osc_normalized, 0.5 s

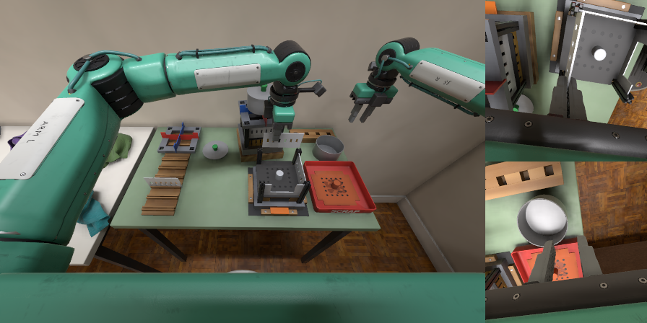R 657 -415 185, 1 0 -100, -1 -100 0, 30. L 536 -103 209, 0 0 -100, -100 2 0, 1. Base. Head 0 50. Camera 133 -2 575, 64 0 -77, 0 -100 0

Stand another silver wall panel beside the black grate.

[0.000, 0.000, 0.000, 0.000, 0.000, 0.000, 0.46, 0.014, 0.007, -0.057, 0.000, 0.000, 0.000, 1.00, 0.000, 0.000, 0.000, 0.000, 0.000]
